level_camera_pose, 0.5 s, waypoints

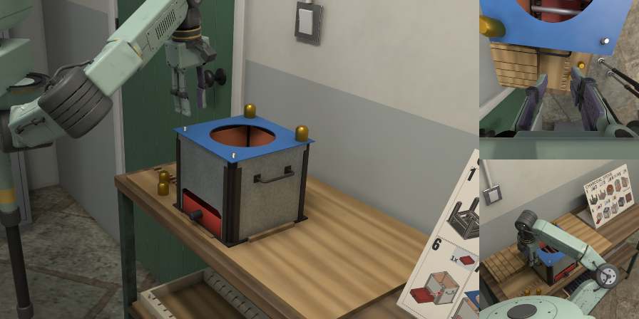R -93 373 1199, 8 100 6, -73 10 -68, 41. Base. Camera 600, 1 39 92, 100 -4 0
R477593550508600506427510432041 B500500500

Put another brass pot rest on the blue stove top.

R466602547504600503473504404041
